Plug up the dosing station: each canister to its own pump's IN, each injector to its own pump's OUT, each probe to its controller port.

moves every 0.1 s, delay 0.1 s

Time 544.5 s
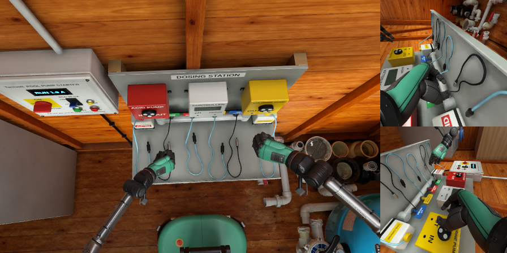C574 R565724302498564576400500498010t515529624i515565625m506543574r490540566l478539560e642678203 L482773299497564577400500496009t515470624i515437625m506456574r490460566l478461560e418713194

hold
L502502503502500499500i500501500
L505507508504501499500t500499500i499500500
L508513514508502499500e515511508
L510518518510502500500e527522504
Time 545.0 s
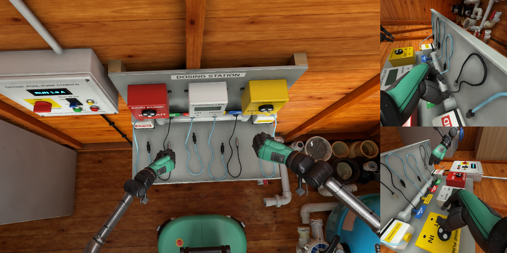C574 R565724302498564576400500498010t515529624i515565625m506543574r490540566l478539560e642678203 L483774301498562578400501497009t515470624i515437625m506456574r490460566l478461560e419713195

L507519514508500500500e531525498
L505517506504500500500
L504509501
L506503500
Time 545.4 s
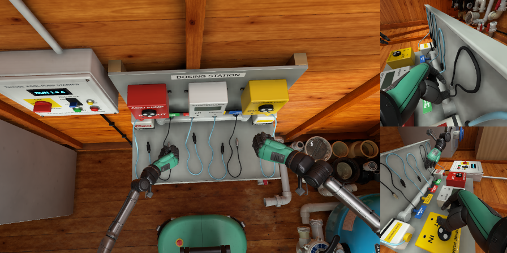C574 R565724302498565576400500498010t515529624i515565625m506543574r490540566l478539560e642678203 L486780307500554584400503498008t515470624i515437625m506456574r490460566l478461560e429722195

L507500500
L507499500
L505499498
L501500495
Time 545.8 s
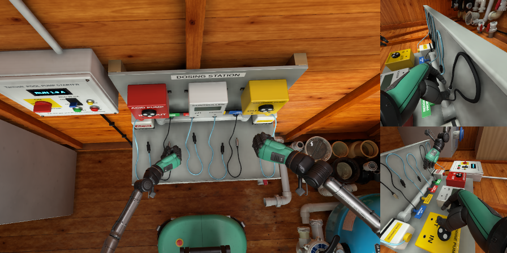C574 R565724302498564576400500498010t515529624i515565625m506543574r490540566l478539560e642678203 L489781306500553585400503498008t515470624i515437625m506456574r490460566l478461560e431722196

L499501492500499500500
L499501492500498500500
L500501495500498500500
Lt501500501
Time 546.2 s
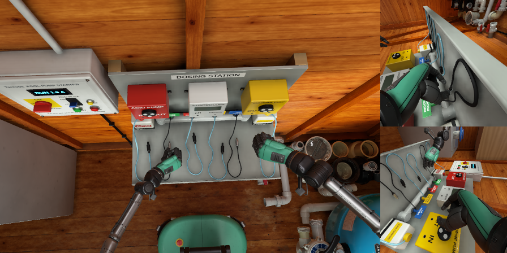C574 R565724302498564576400500498010t515529624i515565625m506543574r490540566l478539560e642678203 L489781304499553585400502497008t515470624i515437625m506456574r490460566l478461560e429722194

hold
hold
hold
Lt500500499
